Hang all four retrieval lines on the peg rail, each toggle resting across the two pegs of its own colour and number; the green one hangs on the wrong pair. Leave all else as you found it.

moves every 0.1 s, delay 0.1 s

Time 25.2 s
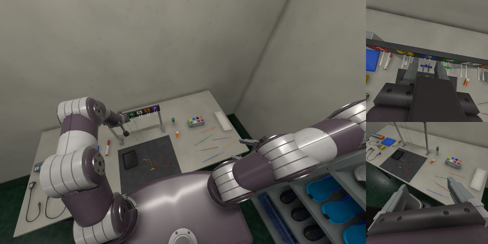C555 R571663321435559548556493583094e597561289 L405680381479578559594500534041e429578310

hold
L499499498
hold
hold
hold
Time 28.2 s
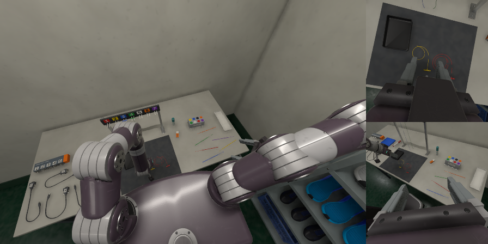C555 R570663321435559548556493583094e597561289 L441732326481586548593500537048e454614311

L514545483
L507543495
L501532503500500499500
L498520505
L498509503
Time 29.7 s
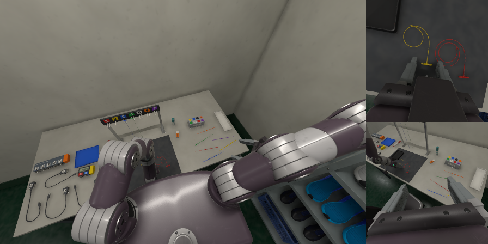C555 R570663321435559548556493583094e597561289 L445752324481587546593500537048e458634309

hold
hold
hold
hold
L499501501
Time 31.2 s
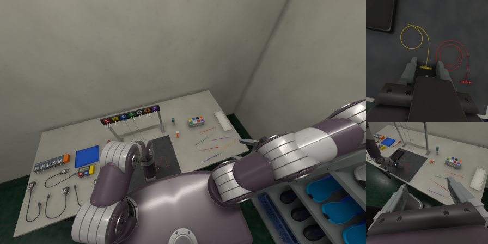C555 R570663321435559548556493583094e597561289 L445756326482587545592500538031e457637309

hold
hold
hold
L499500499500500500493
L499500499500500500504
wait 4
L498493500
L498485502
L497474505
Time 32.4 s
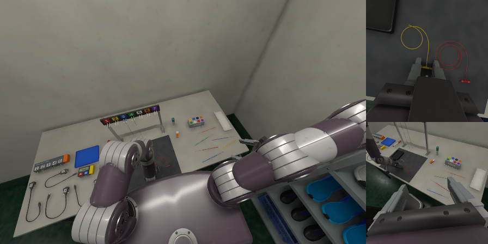C555 R570663321435559548556493583094e597561289 L444753326482588545592500538029e456634310

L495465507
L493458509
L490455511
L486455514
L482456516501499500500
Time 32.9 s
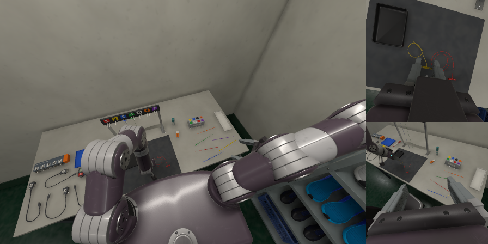C555 R570663321435559548556493583094e597561289 L440731332482588545593500538029e451612313

L478457518502500501500
L474458520504501502500
L470459523505501502500
L467461525505501502500
L465463526504500502500
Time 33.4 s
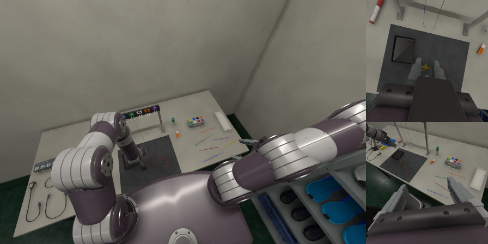C555 R570663321435559548556493583094e597561289 L426709343481584551593499537029e438591310

L464465526504500502500
L463465525504501502500
L463465525504501502500
L464466526505501502500
L465467527505501502500
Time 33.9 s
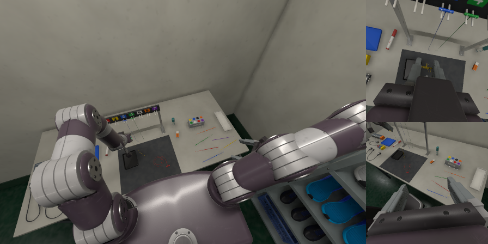C555 R571663321435559548556493583094e598561289 L407690357479579557594500535029e427578304

L470471526504501501500
L476477524
L484484519
L491490513
L496495507
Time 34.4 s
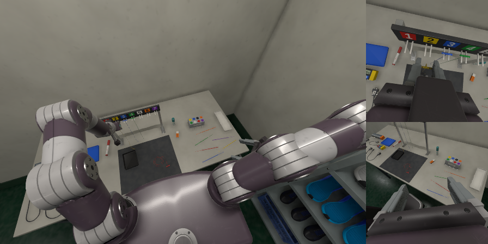C555 R571663321435559548556493583094e598561289 L396679369479577560594500534029e423574303

hold
hold
hold
hold
L500499499
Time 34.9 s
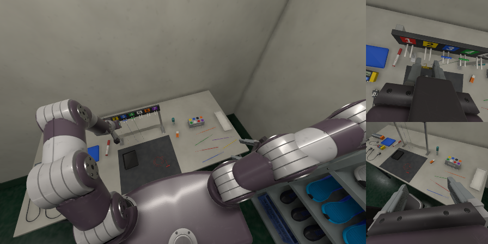C555 R571663321435559548556493583094e597561289 L395679370479577560594500534029e423574304

L500499498
hold
hold
hold
hold
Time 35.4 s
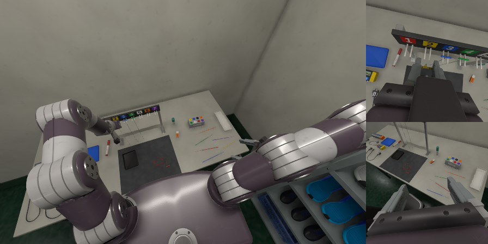C555 R571663321435559548556493583094e597561289 L396679369479577560594500534029e423574304

hold
hold
hold
hold
hold
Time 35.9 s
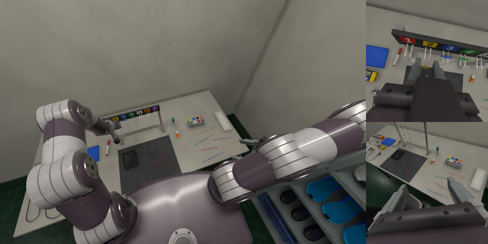C555 R571663321435559548556493583094e597561289 L396679369479577560594500534029e423574303

hold
hold
L499500503
L497500507
L495500511500499501500
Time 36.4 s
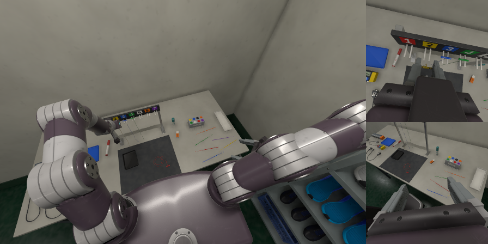C555 R571663321435559548556493583094e597561289 L395679371479577560594500534029e423575304

L494501513
L495501512500500500500
L495501510
L497501505
L499501500500500500512
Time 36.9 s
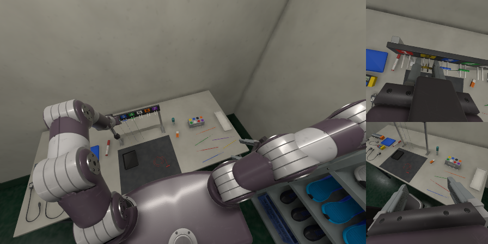C555 R571663321435559548556493583094e598561289 L393680377478577559594500534029e422578307

hold
hold
hold
hold
hold
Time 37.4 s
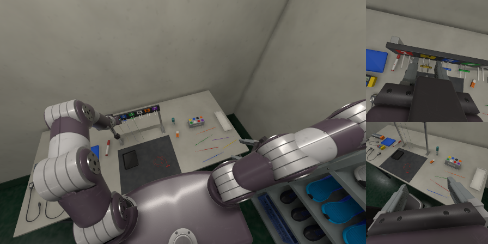C555 R571663321435559548556493583094e597561289 L393680377478577559594500534041e422578307

hold
hold
hold
hold
hold
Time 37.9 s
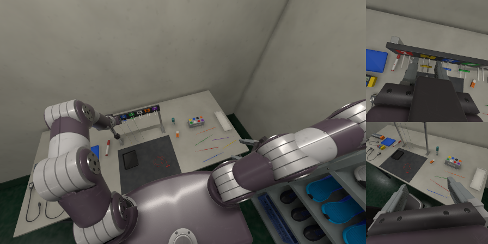C555 R571663321435559548556493583094e597561289 L393680377478577559594500534041e422578307

hold
hold
L501498492
L505497484
L510496474
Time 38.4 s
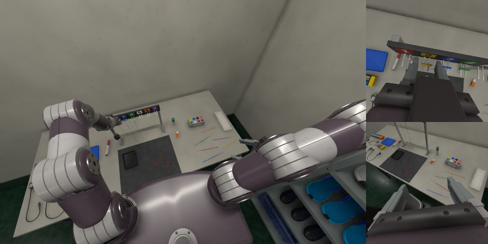C555 R571663321435559548556493583094e598561289 L394680374478577559594500534041e423577305

L514496468500500500507
L519503467
L525512471499499499500
L532522475498499499500
L537529479498499499500
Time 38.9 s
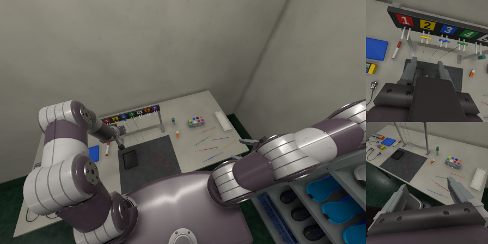C555 R571663321435559548556493583094e597561290 L406684359478578558594500535048e428574303

L539532480498499499500
L538532479498499499500
L538532478497499499500
L538531479
L538531479498500499500
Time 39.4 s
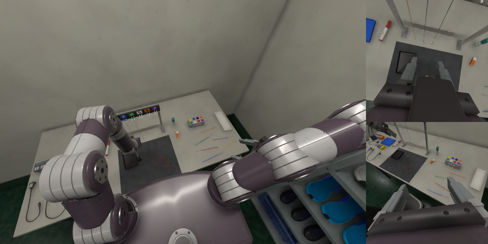C555 R570663321435559548556493583094e597561289 L428702348477581554593501538048e442587309

L538531479498499498500
L538531479498499498500
L538531479498499499500
L538531479498500499500
L538531479498500498500
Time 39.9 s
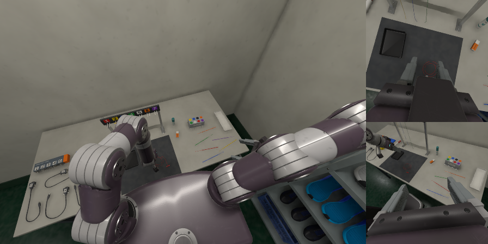C555 R570663321435559548556493583094e597561289 L449720337477583551592501540048e463602311

L539531479498499498500
L538532480498499498500
L537534481497499498500
L535535484497499498500
L525538493
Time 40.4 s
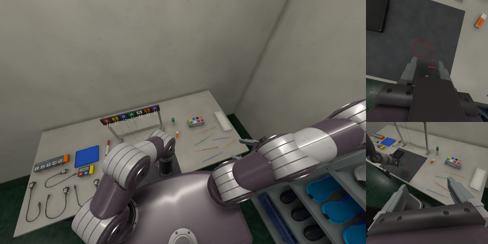C555 R570663321435559548556493583094e597561289 L469738327478586547591500542048e485620303

L514539502
L505530506499501499500
L500518507
L498508505
hold
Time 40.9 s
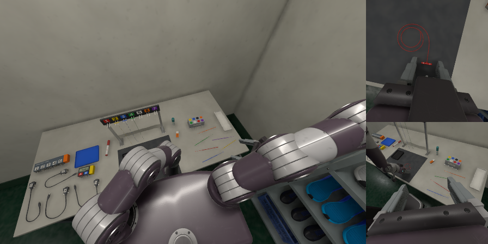C555 R570663321435559548556493583094e597561289 L473752329478586546591501542048e486633302

hold
hold
hold
L499500500
hold
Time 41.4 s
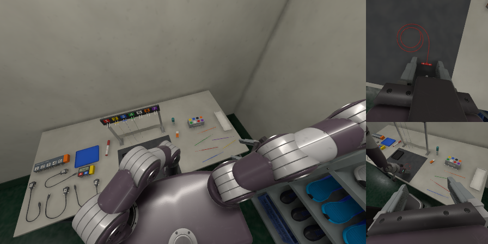C555 R570663321435559548556493583094e597561289 L473752330479586546591500542048e485633302

hold
hold
hold
L499501501
L499504502500499500500
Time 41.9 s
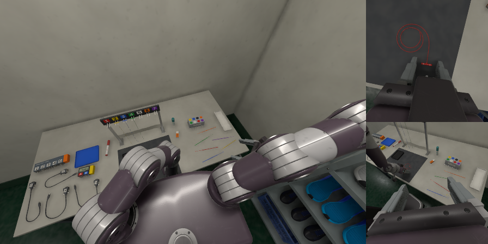C555 R570663321435559548556493583094e597561289 L473752330479586546591500542048e485633302

L498506504
L498507505500498499500
L498506502
L499504500
L499503499
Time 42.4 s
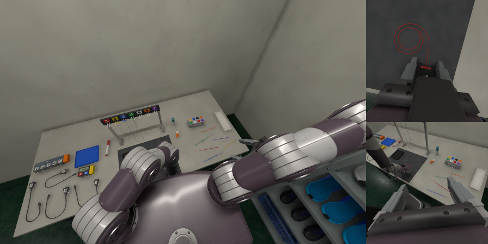C555 R570663321435559548556493583094e597561289 L472756332478586545590500544048e484637303

hold
hold
hold
L499500500500500500476
hold
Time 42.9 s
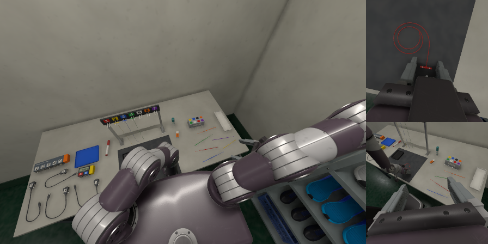C555 R570663321435559548556493583094e597561290 L472756332478586545590500544047e484637303

L499500500
hold
hold
L499500500500500500493
L499500500500500500504
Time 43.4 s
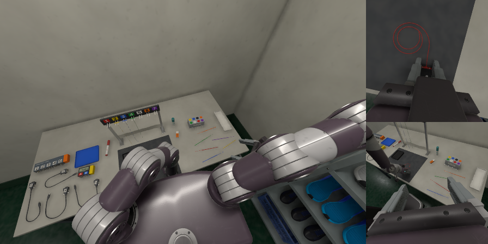C555 R570663321435559548556493583094e597561289 L472756332478587545590500544029e484637303

hold
hold
hold
hold
L498494501
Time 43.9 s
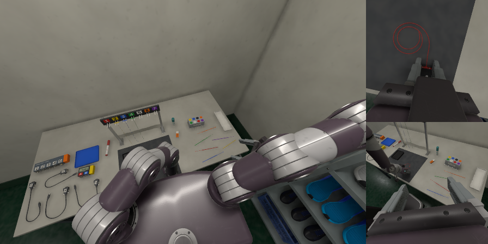C555 R570663321435559548556493583094e597561290 L472756332478587545590500544029e484637303

L497485502
L496473504
L494464506
L490458508
L485455509
